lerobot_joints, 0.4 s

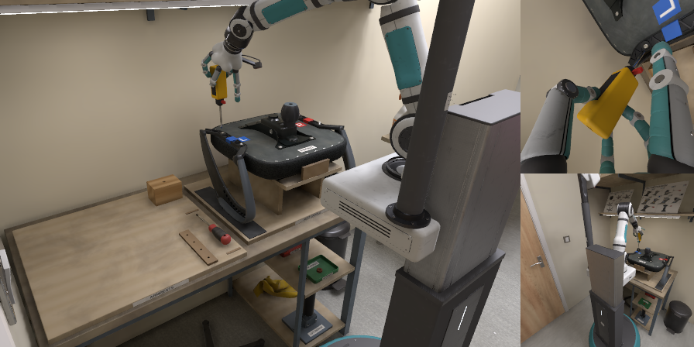R joints -20 16 97 -29 31 -50, 717 175 462, 66 -2 -75, 0 100 -3, 40, tips 0 -30 145, 96 -31 142, 19 20 146, -15 22 146, -89 -29 145. Torso joints 738. Base. Camera -426 854 791, 71 -54 -46, -60 -80 2
{"j1.pos": -20.1, "j2.pos": 15.6, "j3.pos": 97.5, "j4.pos": -29.2, "j5.pos": 30.7, "j6.pos": -49.8, "grip.pos": 25, "thumb_x.pos": 0.0, "thumb_y.pos": -30.2, "thumb_z.pos": 144.7, "index_x.pos": 96.3, "index_y.pos": -30.8, "index_z.pos": 142.3, "middle_x.pos": 18.7, "middle_y.pos": 20.5, "middle_z.pos": 145.7, "ring_x.pos": -15.0, "ring_y.pos": 21.7, "ring_z.pos": 145.7, "little_x.pos": -89.4, "little_y.pos": -29.2, "little_z.pos": 145.4, "t1.pos": 737.8, "forward.pos": 0.0, "left.pos": 0.0, "turn_left.pos": 0.0}

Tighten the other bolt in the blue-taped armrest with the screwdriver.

{"j1.pos": -19.5, "j2.pos": 15.6, "j3.pos": 98.5, "j4.pos": -29.5, "j5.pos": 29.7, "j6.pos": -49.7, "grip.pos": 16, "thumb_x.pos": 1.0, "thumb_y.pos": 1.2, "thumb_z.pos": 125.1, "index_x.pos": 96.1, "index_y.pos": -30.8, "index_z.pos": 142.4, "middle_x.pos": 17.1, "middle_y.pos": -1.7, "middle_z.pos": 135.6, "ring_x.pos": -17.7, "ring_y.pos": -3.1, "ring_z.pos": 134.7, "little_x.pos": -89.6, "little_y.pos": -29.0, "little_z.pos": 144.8, "t1.pos": 737.9, "forward.pos": 0.0, "left.pos": 0.0, "turn_left.pos": 0.0}
